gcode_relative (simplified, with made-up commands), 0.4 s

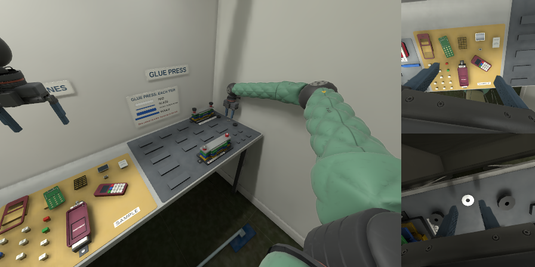R 927 -602 45, 0 0 -100, -95 -31 0, 43. L 677 298 322, 0 0 -100, 0 -100 0, 110. Base. Camera 144 -35 551, 75 -31 -59, -38 -92 0

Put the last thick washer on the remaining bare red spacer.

T1 G91 G1 X0.2 Y-0.1 Z-7.4
